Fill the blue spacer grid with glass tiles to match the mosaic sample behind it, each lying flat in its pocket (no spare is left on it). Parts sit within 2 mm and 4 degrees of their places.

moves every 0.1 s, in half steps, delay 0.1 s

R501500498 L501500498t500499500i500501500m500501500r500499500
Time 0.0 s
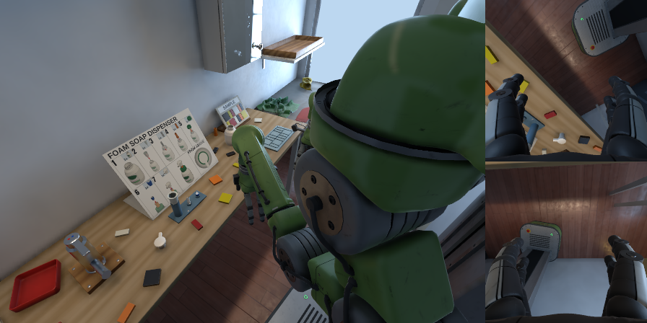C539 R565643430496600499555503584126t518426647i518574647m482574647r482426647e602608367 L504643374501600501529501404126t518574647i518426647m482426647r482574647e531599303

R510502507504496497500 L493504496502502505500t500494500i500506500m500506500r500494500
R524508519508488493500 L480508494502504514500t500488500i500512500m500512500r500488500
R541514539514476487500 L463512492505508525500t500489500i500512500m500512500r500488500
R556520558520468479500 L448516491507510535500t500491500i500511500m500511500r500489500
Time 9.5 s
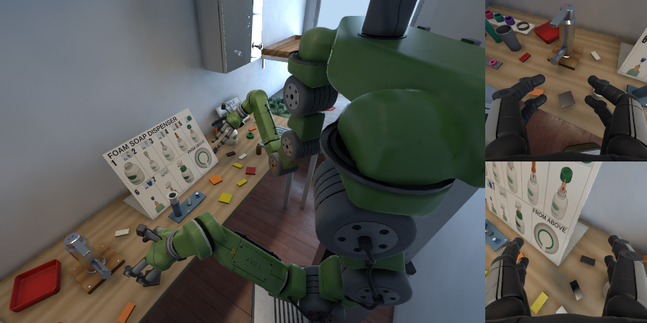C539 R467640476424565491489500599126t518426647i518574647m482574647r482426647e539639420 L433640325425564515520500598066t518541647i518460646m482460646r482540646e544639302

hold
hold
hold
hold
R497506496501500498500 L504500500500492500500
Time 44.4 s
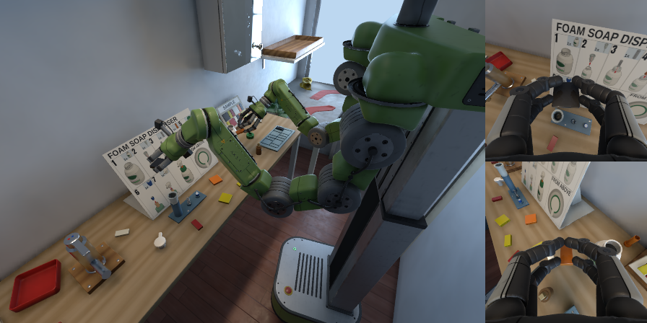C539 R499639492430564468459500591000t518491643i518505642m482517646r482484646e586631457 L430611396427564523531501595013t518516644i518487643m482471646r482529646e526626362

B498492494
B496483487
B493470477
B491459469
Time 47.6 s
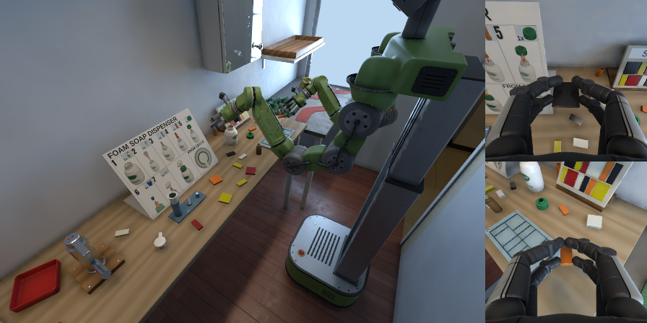C539 R559653556424564488484500599000t518491643i518505642m482517646r482484646e636645500 L468626481436564542555500584013t518516644i518487643m482471646r482529646e554640425

hold
L502502496
hold
L513494502
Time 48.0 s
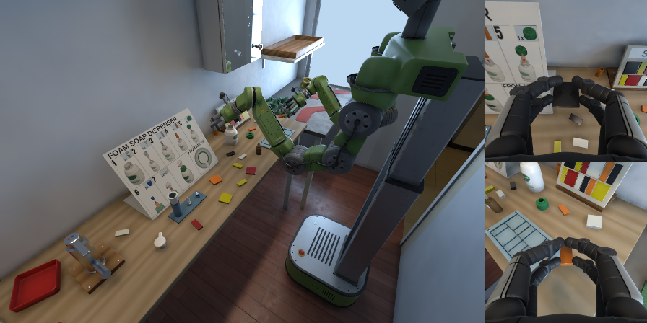C539 R559653556424564488484500599000t518491643i518505642m482517646r482484646e636645500 L468626481436564542555500584013t518516644i518487643m482471646r482529646e554640425

L529486508
L554486517499500497500
L578492524497500496500
L598496532496500495500
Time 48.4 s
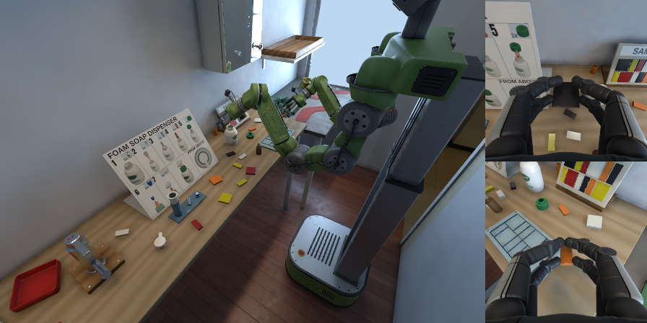C539 R559653556425564488484500599000t518491643i518505642m482517646r482484646e636645500 L477624484437565541555500584013t518516644i518487643m482471646r482529646e556640426

L614500541496500494500
L622504542496500494500
L622508542496502494500
L620516542496502494500e551504510
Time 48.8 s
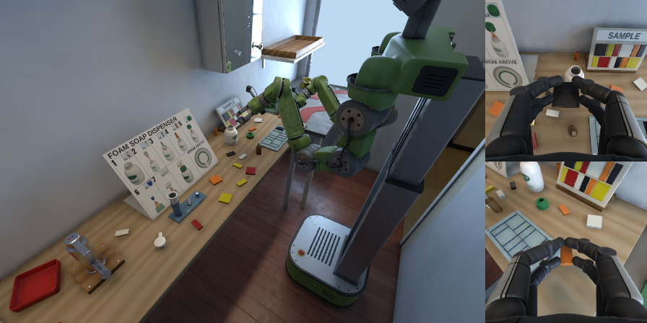C539 R559653556425564488484500599000t518491643i518505642m482517646r482484646e636645500 L501624492439569539555501584013t518516644i518487643m482471646r482529646e568641429

L619524543496500494500e548508511
L612538544496500494500e546512503
L602558541496500494500e543516491
Re500498500 L577586533498500495500e534530477
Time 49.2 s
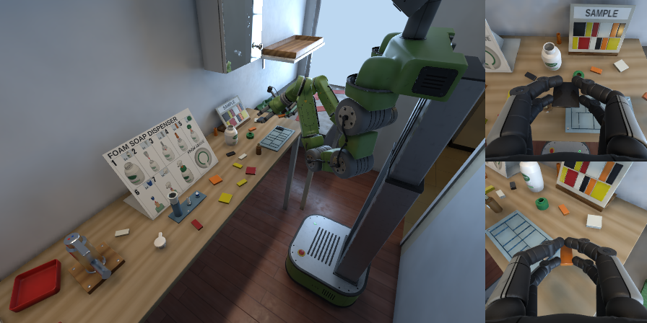C539 R559653556425564488484500599000t518491643i518505642m482517646r482484646e636645500 L526631502441572537555501584013t518516644i518487643m482471646r482529646e579643430

L546608524500502496500
L518606514
L501592507
L496568503
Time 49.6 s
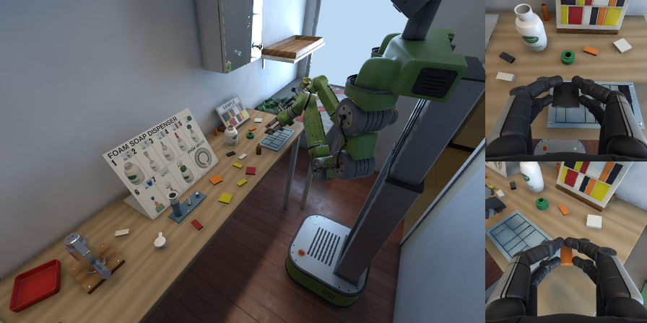C539 R559653556424564488484500599000t518491643i518505642m482517646r482484646e636645500 L535652507443573537555500584013t518516644i518487643m482471646r482529646e584650423

L496546500500500500500
L498522499
L501506498
hold
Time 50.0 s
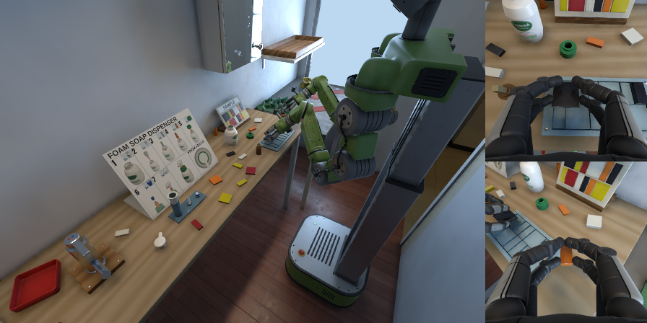C539 R559653556424564488484500599000t518491643i518505642m482517646r482484646e636645500 L534661508443573537555500584013t518516644i518487643m482471646r482529646e585653419

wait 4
L499500497
hold
L501500498
hold
hold
L492516503501500498500
L485530508
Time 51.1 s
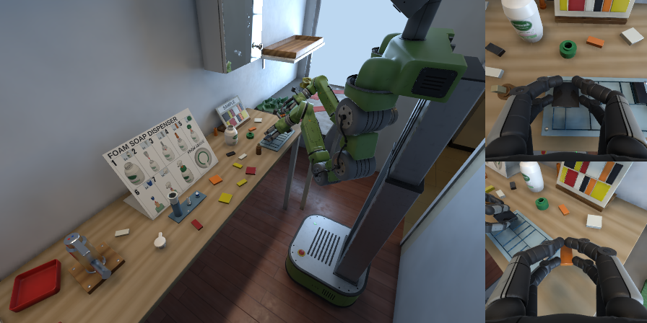C539 R559653556424564488484500599000t518491643i518505642m482517646r482484646e636645500 L534661508443573537555500584013t518516644i518487643m482471646r482529646e585653419

L487528507501500498500
L495518502
L498510499
L499508497
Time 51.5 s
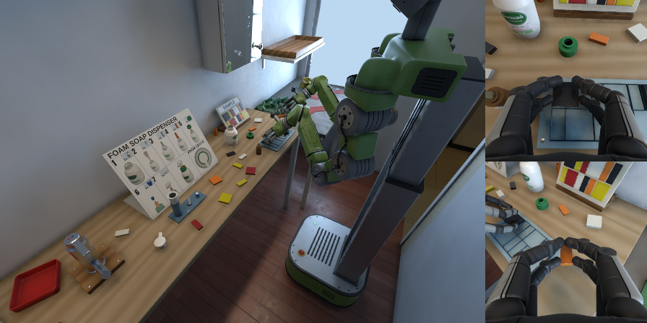C539 R559653556425564488484500599000t518491643i518505642m482517646r482484646e636645500 L531667509444574537555499584013t518516644i518487643m482471646r482529646e585653419

hold
hold
hold
Lt500502500i500498500m500512497r500488497
Lt500510502i500489502m500504499r500496499
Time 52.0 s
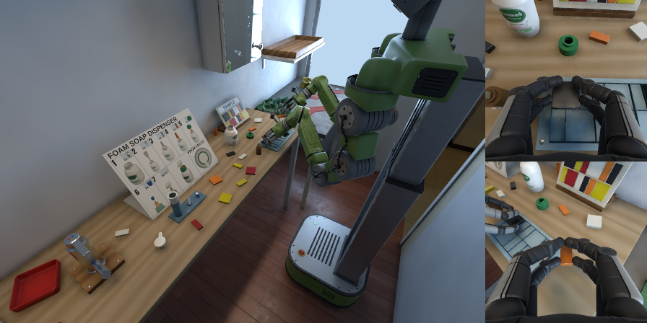C539 R560653556424564488484500599000t518491643i518505642m482517646r482484646e636645500 L531668509444574537555499584013t518516644i518487643m482471646r482529646e585654418

Lt500518503i500480503m500495500r500504500
Lt500518502i500479503m500492500r500507500
Lt500512501m500491501r500507501
Lm500495500r500505500
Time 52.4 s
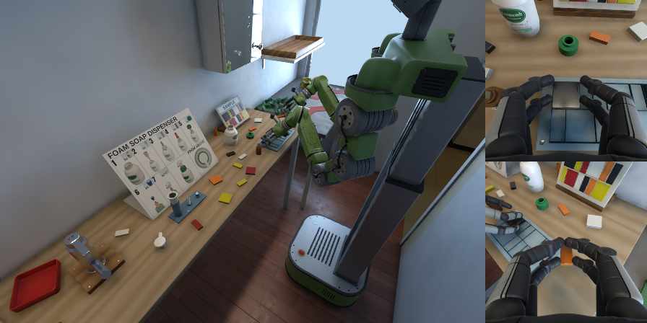C539 R559653556424564488484500599000t518491643i518505642m482517646r482484646e636645500 L531668509444574537555499584045t518532646i518470646m482468646r482533646e585654418

Lm500498500r500502500
hold
hold
hold
R492496485501506498500 L502482496t500495500i500505500m500505500r500495500
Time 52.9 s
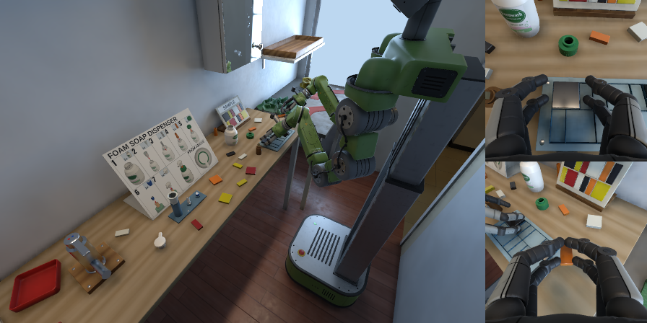C539 R559653556424564488484500599000t518491643i518505642m482517646r482484646e636645500 L531668509444574538555499584057t518537647i518464646m482463646r482537647e585654418

R480494474501512494500 L501460494
R464488466502518487500 L497438480t500495500i500505500m500505500r500495500
R447482464502526483500 L490428463t500495500i500505500m500505500r500495500
R432474465501534480500 L473434434501502503500t500498500i500503500m500503500r500497500
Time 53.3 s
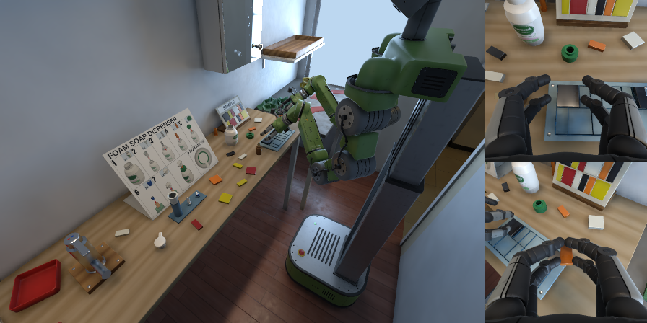C539 R554652551428570496495500600000t518491643i518505642m482517646r482484646e636645497 L531658507444574538555499584047t518532647i518468647m482468646r482532647e584652420

R426474464499540479500 L456446406501504503500t500494499i500508499m500508499r500492499
R434492444498542483500 L448462390501504503500t500499500i500501500m500501500r500499500
R458518424497542489500 L446476387503504504500t500495499i500506499m500506499r500494499
R512532432500544496500 L445484384503504504500t500501500i500498500m500499500r500501500
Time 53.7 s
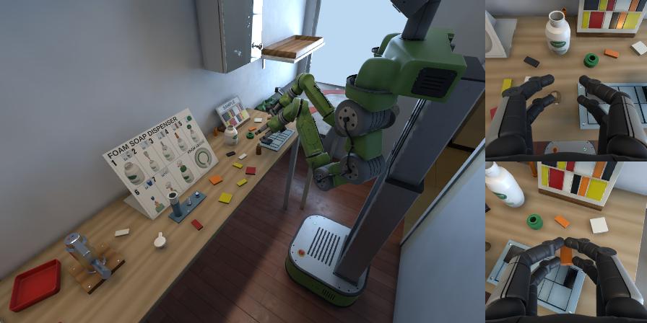C539 R539650541441579515525500597000t518491643i518505642m482517646r482484646e629642496 L521647487444572540558499582038t518527646i518473646m482473646r482527646e585651411

R561536455502542501500 L445486384500504504500
R576534483502534505500 L447490385500502504500i500497501m500497501
R566530503502524505500 L447494389502502505500
R540526509503514504500 L443498388502502505500
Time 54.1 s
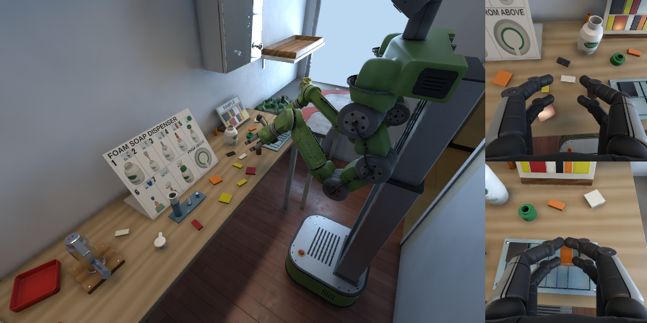C539 R551657534446578532551500586000t518491643i518505642m482517646r482484646e642645485 L509645462444570544561499580040t518528646i518472646m482472646r482528646e590651401

R518524509502508501500 L441500387501502503500
R506516505 L440500386501502503500
L440502384501504503500
L443502383501504503500
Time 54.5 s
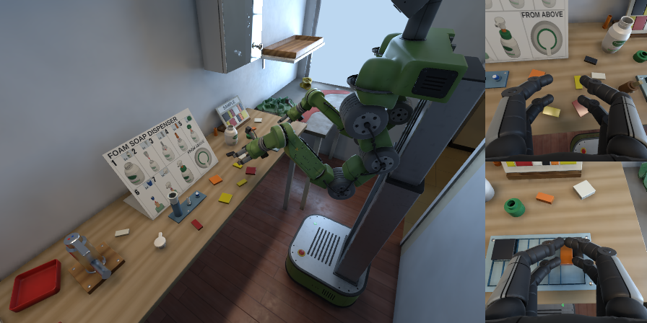C539 R554661536447577535555500583000t518491643i518505642m482517646r482484646e648647482 L496644438444568547563499578040t518528646i518472647m482471647r482528646e591651401

L444500386502502505500
L444502386502502505500
L442506385501502503500
L441508387501502503500
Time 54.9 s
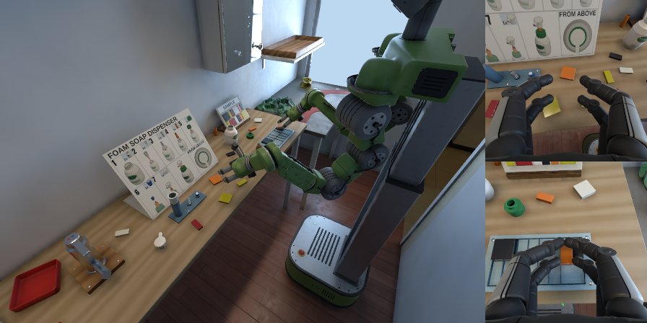C539 R554661535447577535555500584000t518491643i518505642m482517646r482484646e648647482 L483645413443565550566499575040t518528646i518472647m482471647r482528646e581649400

L442510389500502504500
L442514389501502503500
L441520391501502503500
L441532396501502503500
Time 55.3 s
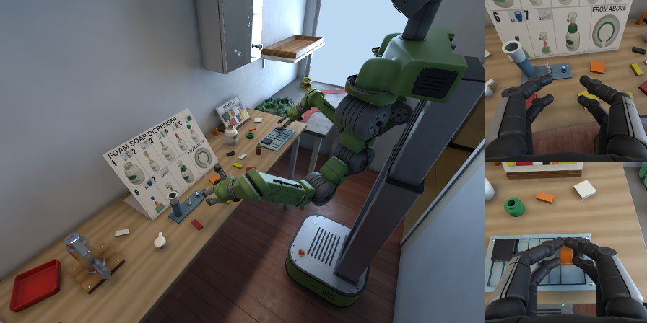C539 R554661535447577535555500584000t518491643i518505642m482517646r482484646e648647482 L470647388444564553568499573040t518528646i518472647m482471647r482528646e566645389

L444546408501502503500
L455560443501500503500
L469568477499500502500
L483558498
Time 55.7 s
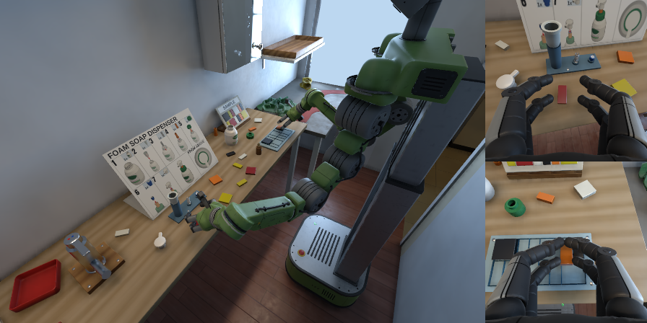C539 R554661535447577535555500584000t518491643i518505642m482517646r482484646e648647482 L459658371444561556570499571040t518528646i518472647m482471647r482528646e555641379

R504500502 L492540507
L499520506
L503506504
Re496508503 Le499524502
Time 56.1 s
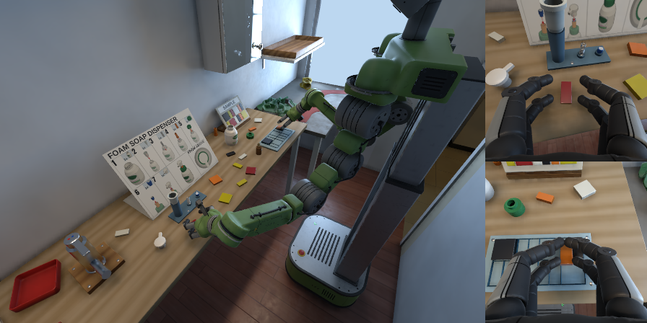C539 R554661535447577535555500583000t518491643i518505642m482517646r482484646e648647482 L457666372444562555570500572040t518528646i518472647m482471647r482528646e555643379

hold
hold
R493508505 L496514507t500498501i500503500m500503500r500498501
R486516511498500499500 L493528510499498502500t500493501i500509500m500509500r500493501
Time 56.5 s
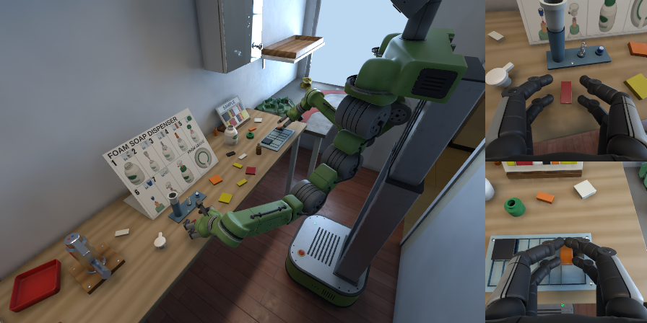C539 R554661535447577535555500584000t518491643i518505642m482517646r482484646e648648482 L457666372444562555570500572040t518528646i518472647m482471647r482528646e555644379

R487518511 L496524507t500488500i500513500m500512500r500488500
R495516506 L501512503t500491500i500509500m500509500r500491500
R499514502 Lt500495498i500507498m500507498r500493498
R500510500 Lt500492497i500511496m500511496r500487496
